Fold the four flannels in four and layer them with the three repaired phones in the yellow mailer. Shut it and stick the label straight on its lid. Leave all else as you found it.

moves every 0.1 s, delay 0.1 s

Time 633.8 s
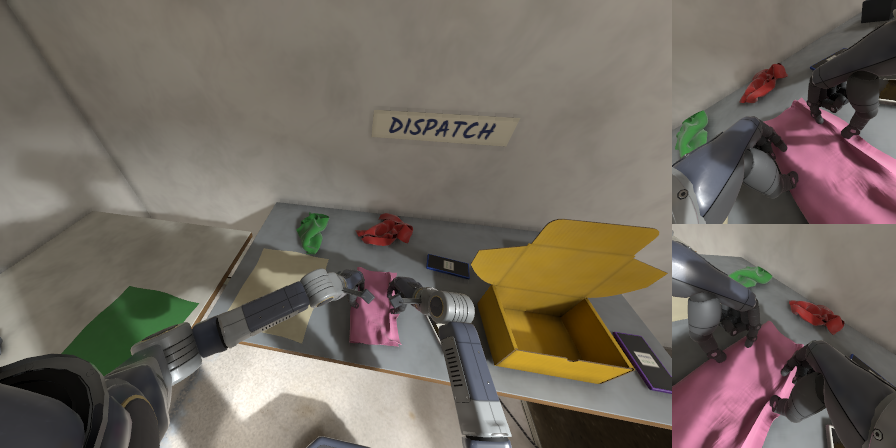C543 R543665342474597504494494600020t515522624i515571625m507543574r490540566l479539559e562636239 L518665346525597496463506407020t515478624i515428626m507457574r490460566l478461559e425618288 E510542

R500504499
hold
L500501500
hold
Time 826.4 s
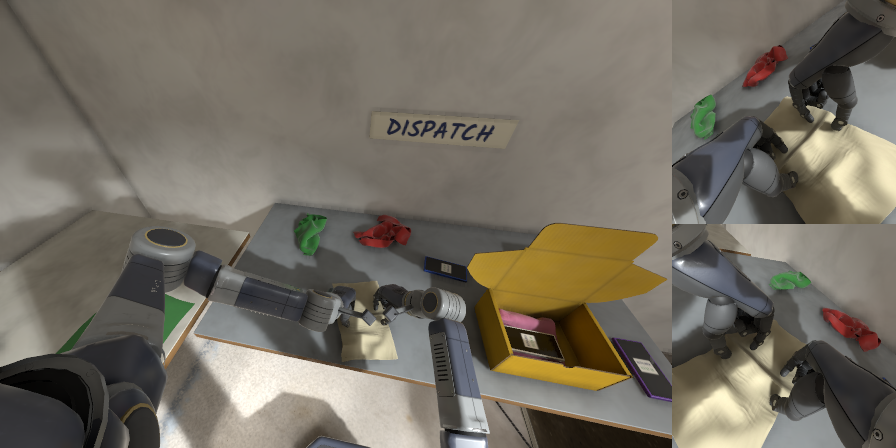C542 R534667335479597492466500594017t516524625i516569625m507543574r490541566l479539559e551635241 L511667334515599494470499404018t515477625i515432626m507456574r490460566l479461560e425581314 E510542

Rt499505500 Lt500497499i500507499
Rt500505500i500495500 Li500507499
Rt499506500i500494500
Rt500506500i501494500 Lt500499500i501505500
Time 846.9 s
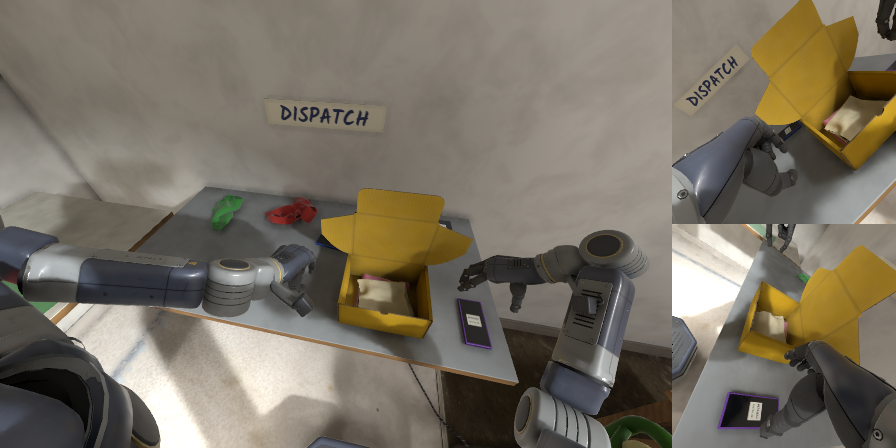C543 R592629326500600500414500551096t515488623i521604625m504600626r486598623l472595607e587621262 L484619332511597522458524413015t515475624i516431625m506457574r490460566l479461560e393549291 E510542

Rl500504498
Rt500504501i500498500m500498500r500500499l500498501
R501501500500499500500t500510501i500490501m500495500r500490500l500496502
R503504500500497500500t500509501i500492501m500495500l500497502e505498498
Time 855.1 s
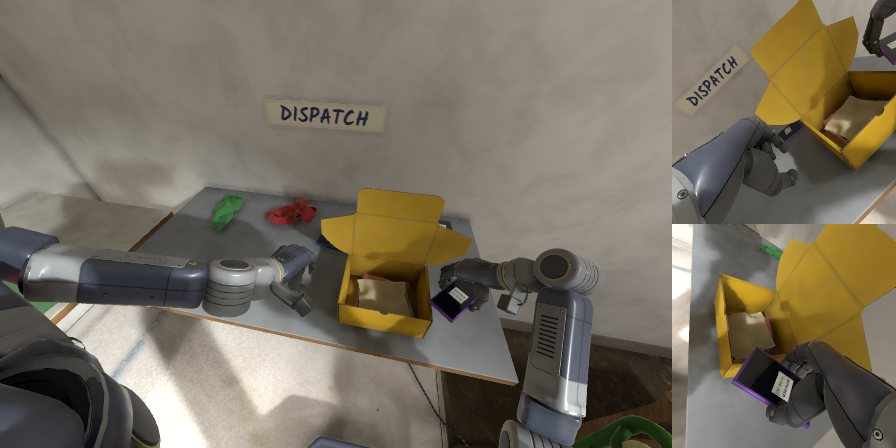C543 R575633330500600500444500583062t515509624i520587625m504587625r487587622l472583609e577630252 L484619332511597522458524413015t515475624i516431625m506457574r490460566l479461560e393549291 E510542

R480499504500512500500
R479499505500512500500
R479499506501512500500
R479499507501512500500
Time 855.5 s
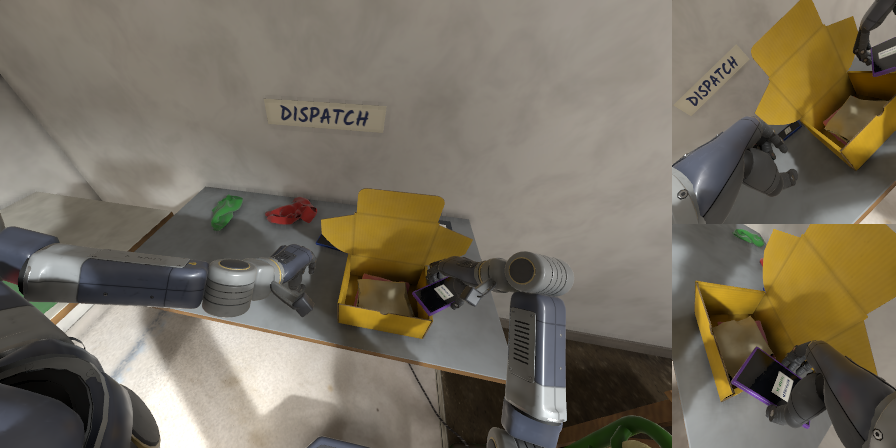C543 R567633332500600500458500591062t515509624i520587625m504587625r487587622l472583609e573631251 L484619332511597522458524413015t515475624i516431625m506457574r490460566l479461560e393549291 E510542

R478499507500512500500
R478499507500512500500
R478499507500512500500
R478499508500512500500
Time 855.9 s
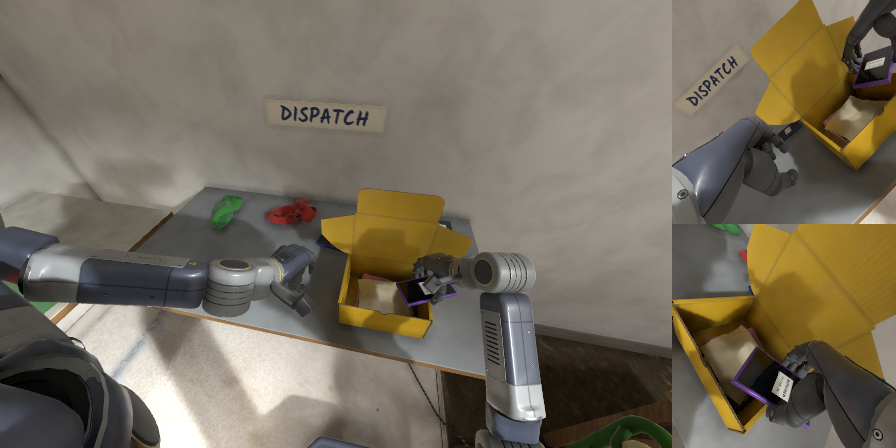C543 R558633335500600500476500597062t515509624i520587625m504587625r487587622l472583609e570631252 L484619332511597522458524413015t515475624i516431625m506457574r490460566l479461560e393549291 E510542

R478499508501513500500t500527496i500484499r501496500
R478499507501512500500
R479501507500511500500e498496511
R480505507500511500500
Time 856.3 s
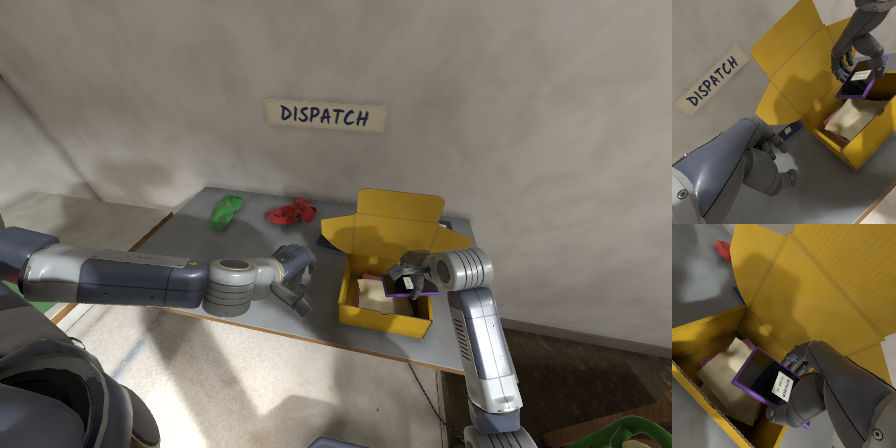C543 R548633339500600500495500600062t515509624i521587625m504587625r488587622l472583609e567631255 L484619332511597522458524413015t515475624i516431625m506457574r490460566l479461560e393549291 E510542

R482509507500510500500
R484512506500508501500
R487512505500507501500
R490510504500505500500
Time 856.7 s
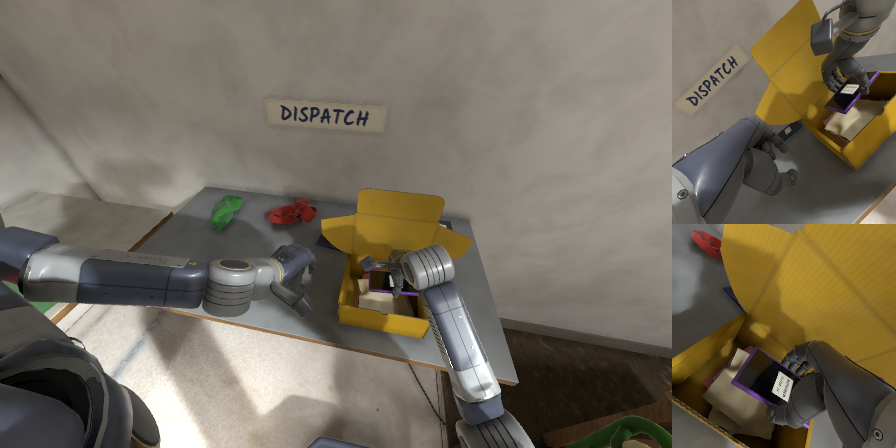C543 R539638343500600500511500599062t515509624i521586625m504587625r488587622l472583609e565630258 L484619332511597522458524413015t515475624i516431625m506457574r490460566l479461560e393549291 E510542

R492506503501504500500
hold
hold
hold
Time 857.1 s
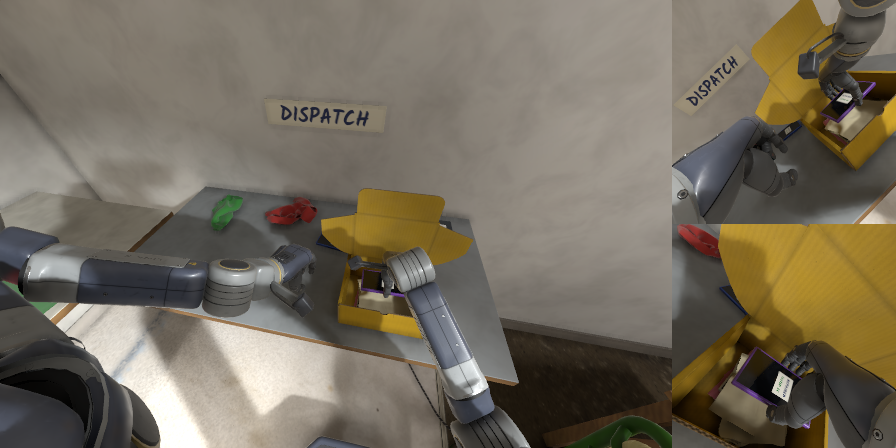C543 R536640344500600500516500599062t515509624i521586625m504587625r488587622l472583609e564630259 L484619332511597522458524413015t515475624i516431625m506457574r490460566l479461560e393549291 E510542

hold
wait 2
R501500498
hold
R501499499
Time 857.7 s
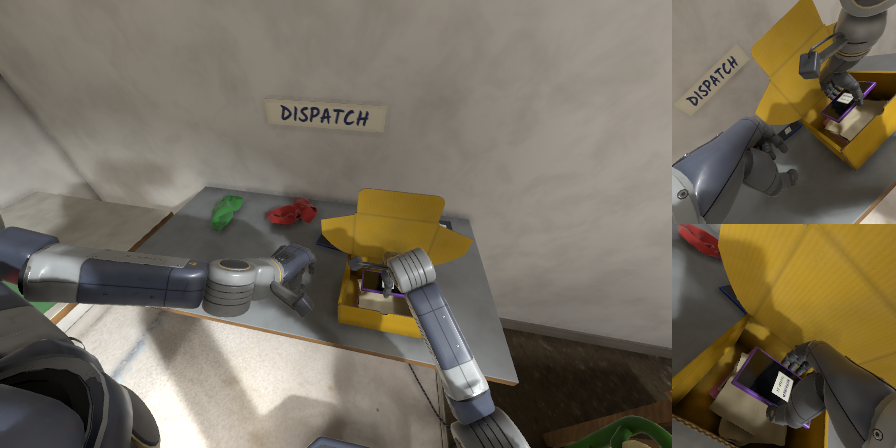C543 R536641344500600500516500599062t515509624i521586625m504587625r488587622l472583609e564630258 L484619332511597522458524413015t515475624i516431625m506457574r490460566l479461560e393549291 E510542

hold
R501498499
R503496498500499500500
R507493496500497500500
R510490494500495500500
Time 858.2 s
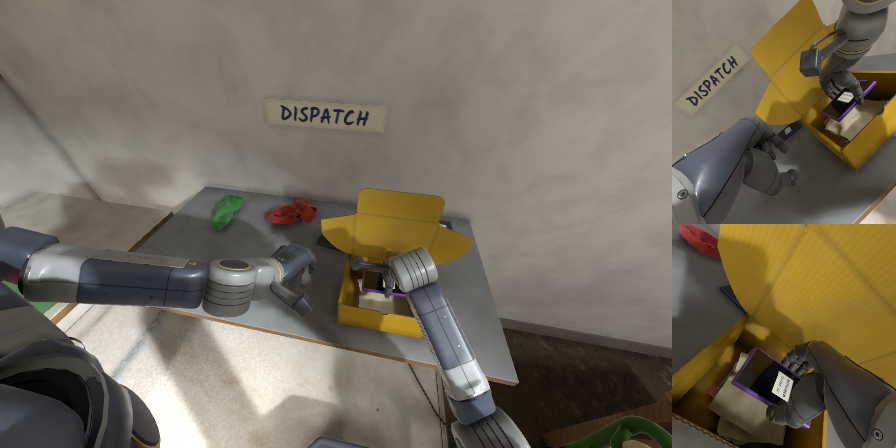C543 R537640344500600500515500599062t515509624i521586625m504587625r488587622l472583609e564630258 L484619332511597522458524413015t515475624i516431625m506457574r490460566l479461560e393549291 E510542

R512488493500494500500
R515487493500493500500
R517487492500492500500
R518490491500491500500
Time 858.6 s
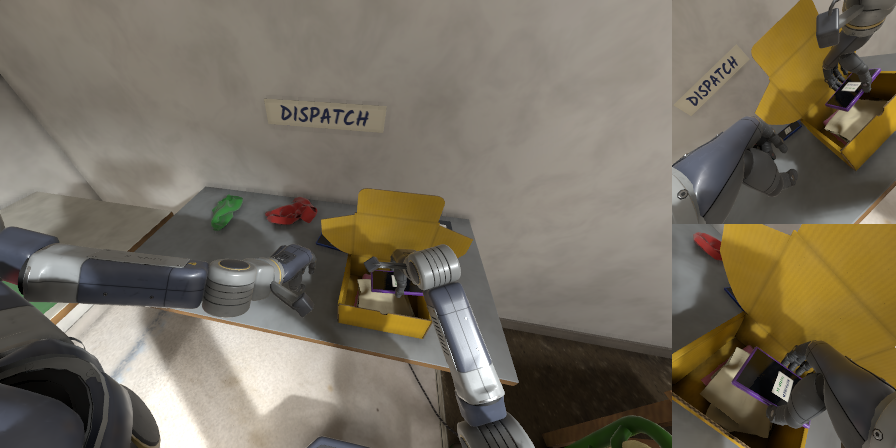C543 R543635341500600500505500600062t515509624i521586625m504587625r488587622l472583609e566630257 L484619332511597522458524413015t515475624i516431625m506457574r490460566l479461560e393549291 E510542

R520494491500490500500
R521498491500489500500
R520499491500489500500
R520499491500489500500
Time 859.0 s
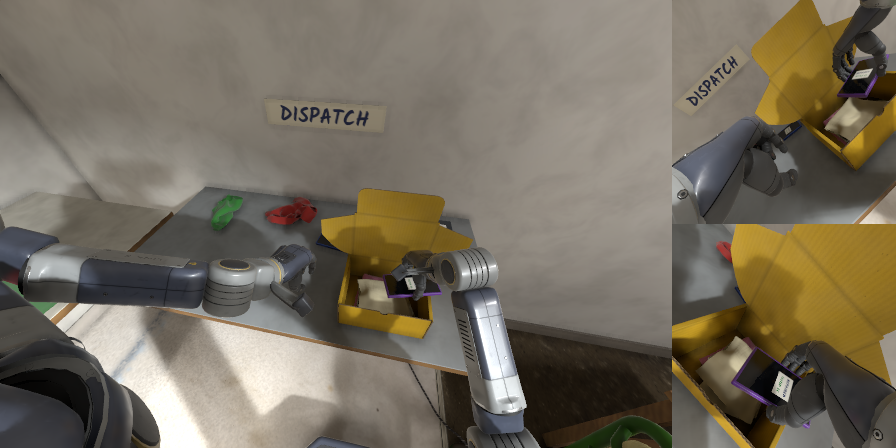C543 R552633337500600500487500599062t515509624i521586625m504587625r488587622l472583609e569631254 L484619332511597522458524413015t515475624i516431625m506457574r490460566l479461560e393549291 E510542

R520499490500488500500
R520499491500488500500
R520499491500489500500
R520499492500489500500
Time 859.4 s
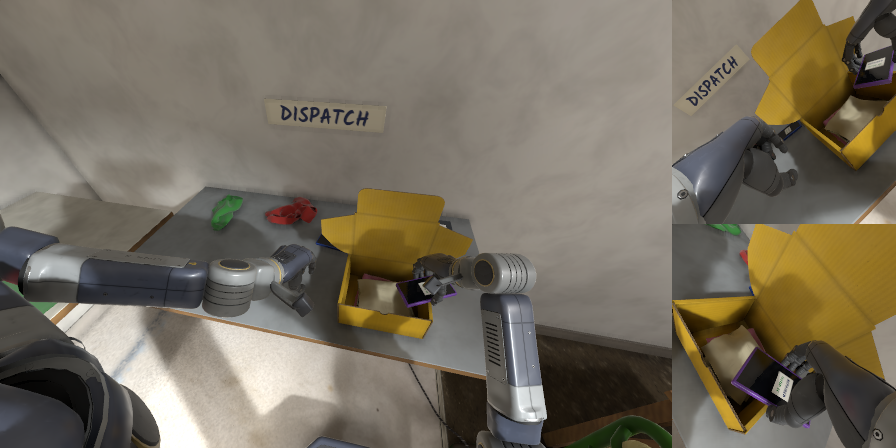C543 R560633334500600500471500596062t515509624i521586625m504587625r488587622l472583609e571631252 L484619332511597522458524413015t515475624i516431625m506457574r490460566l479461560e393549291 E510542

R520499492500488500500
R519499492500488500500
R519499493500489500500
R518499494500489500500
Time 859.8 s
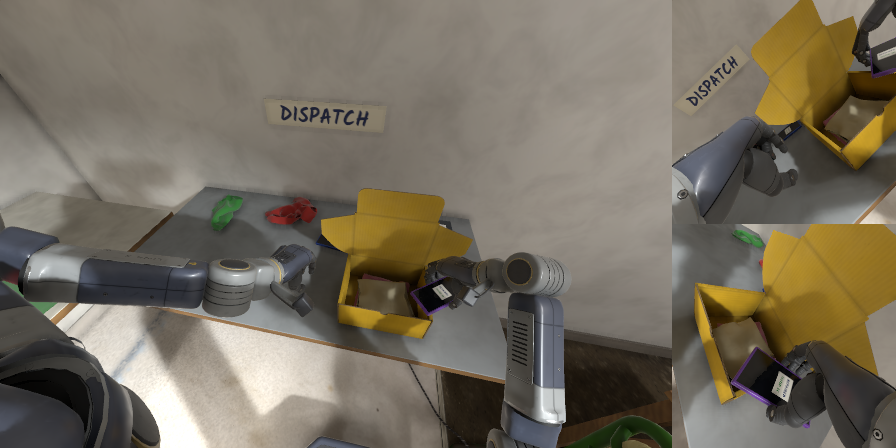C543 R568633331500600500455500589062t515509624i521586625m504587625r488587622l472583609e574631251 L484619332511597522458524413015t515475624i516431625m506457574r490460566l479461560e393549291 E510542

R518499494500489500500
R519500495500488500500t502527495r500496500
R519501496500488500500
R519503496500489500500
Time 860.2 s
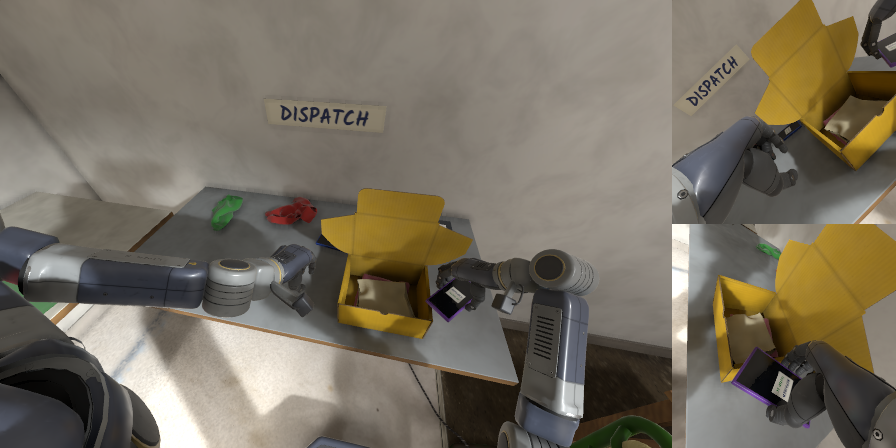C543 R578633329499600500438499578062t515509624i521587625m504587625r488587622l472583609e579629253 L484619332511597522458524413015t515475624i516431625m506457574r490460566l479461560e393549291 E510542

R519505496500489500500
R519507497500489500500
R519509498500489499500
R518512498500488499500
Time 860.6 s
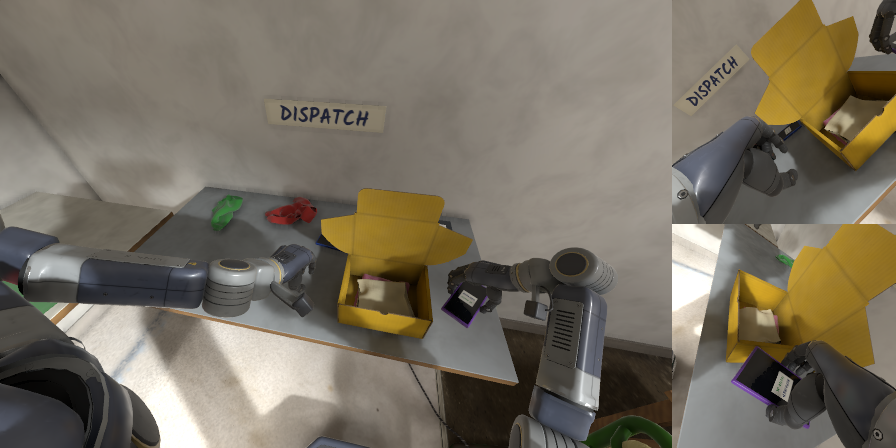C543 R586637328500600500426500567062t515509624i521587625m504587625r488587622l472583609e583626254 L484619332511597522458524413015t515475624i516431625m506457574r490460566l479461560e393549291 E510542

R517513498500488500500
R515514499500489500500
R512515499500489500500
R510517499500490500500t500527496
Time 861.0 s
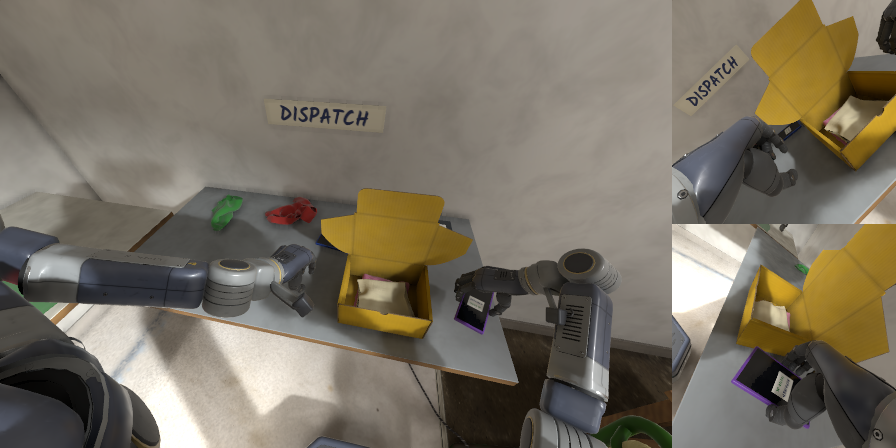C543 R592643328500600500416500554062t515509624i521587625m504587625r488587622l472583609e586625256 L484619332511597522458524413015t515475624i516431625m506457574r490460566l479461560e393549291 E510542

R508519500500492500500
R506523500500493499500
R505526500501494499500
R504525500501495500500
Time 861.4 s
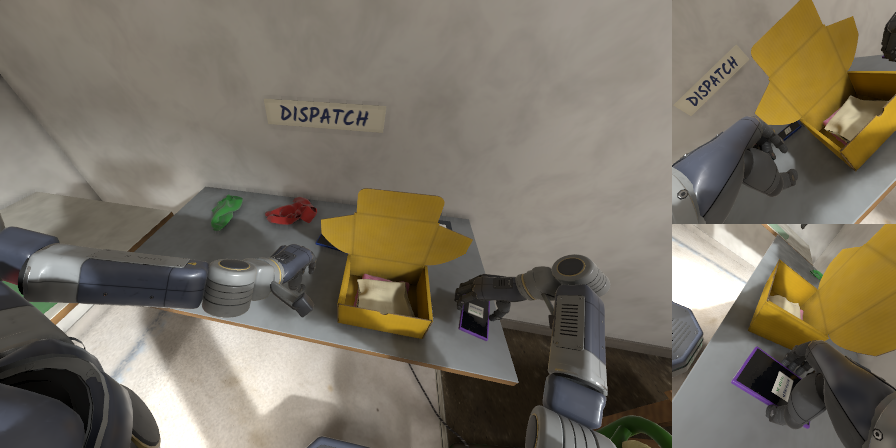C543 R596653329500600500410500543062t515509624i521587625m504587625r488587622l472583609e588623256 L484619332511597522458524413015t515475624i516431625m506457574r490460566l479461560e393549291 E510542

R502523499500496500500
R500519499
R499516499
R500512499
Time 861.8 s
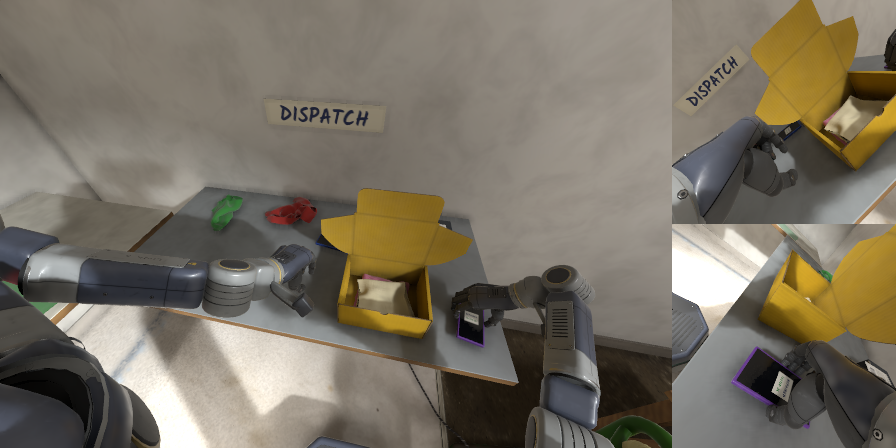C543 R596664329500600500408500539062t515509624i521587625m504587625r488587622l472583609e588624256 L484619332511597522458524413015t515475624i516431625m506457574r490460566l479461560e393549291 E510542

R500508499
R500503499
hold
hold
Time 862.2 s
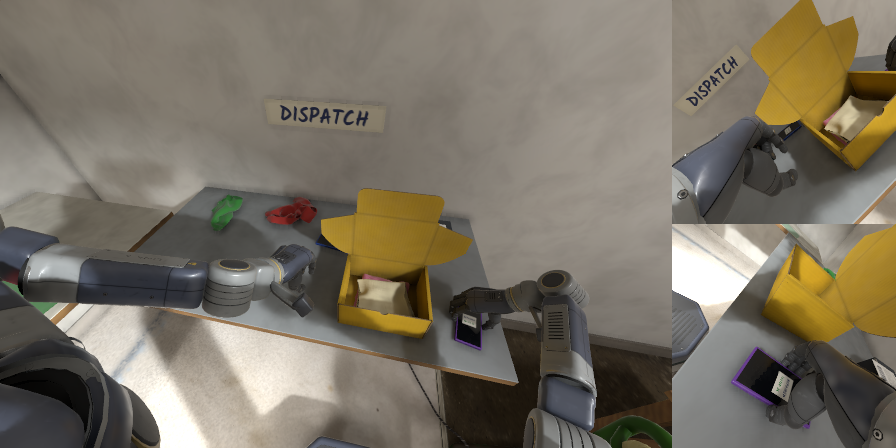C543 R597666329500600500408500539062t515509624i521587625m504587625r488587622l472583609e587624256 L484619332511597522458524413015t515475624i516431625m506457574r490460566l479461560e393549291 E510542

hold
hold
R499499500
R498499500
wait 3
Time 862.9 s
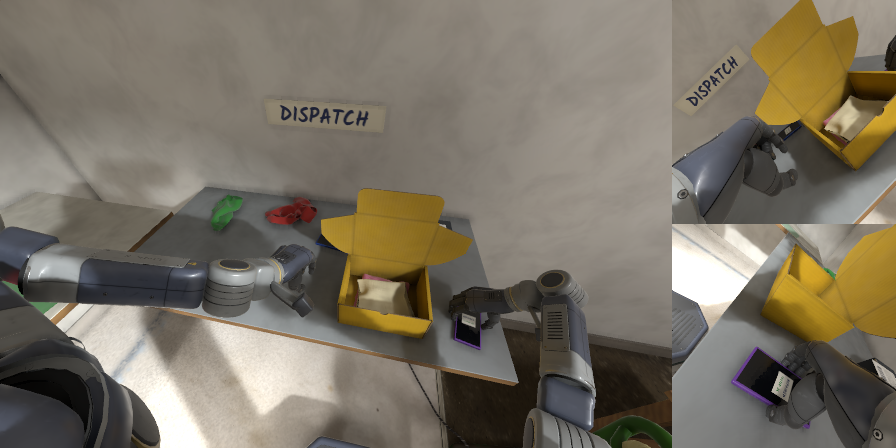C543 R596666329500600500408500539062t515509624i521587625m504587625r488587622l472583609e587624256 L484619332511597522458524413015t515475624i516431625m506457574r490460566l479461560e393549291 E510542

Rt499514499i500492500m500496500r500498500
Rt501500500i500499500m500499500r500499500
Rt500499500i500502500m500502500r500502500l500502500
Rt500498500i500503500m500503500r500503500l500503500
Rt500497500i500504500m500504500r500505500l500504500
Rt500491500i500507500m500508500r500508500l500509498
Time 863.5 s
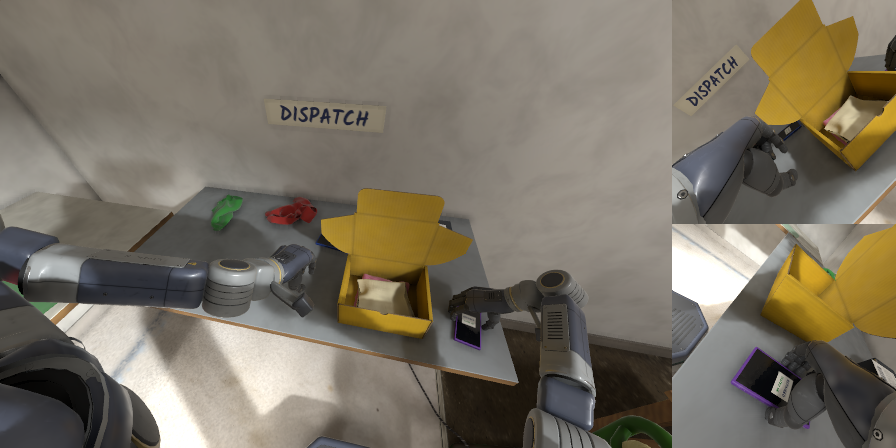C543 R596666329500600500408500539069t515506624i521590625m504590625r488590622l472586609e587624256 L484619332511597522458524413015t515475624i516431625m506457574r490460566l479461560e393549291 E510542

Rm500506500l500509498
Rt500495500i500503500m500503500r500503500l500507498
Rl500504499
Rm500499500
